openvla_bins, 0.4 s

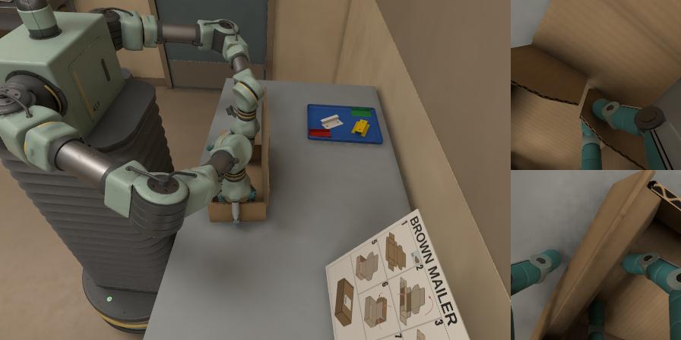R -56 117 971, 0 70 72, -2 -72 70, 63, tips 0 -45 146, 32 19 147, -31 19 147. L -41 -63 1109, -9 70 71, 39 -63 67, 70, tips 0 5 145, 99 -59 124, -3 -8 146. Base. Camera 802, 0 -70 -72

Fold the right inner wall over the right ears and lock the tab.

128 130 128 128 128 128 95 128 128 128 125 127 128 131 126 128 128 128 128 128 128 128 121 128 128 128 128 128 128 128 128 128 128 128 128
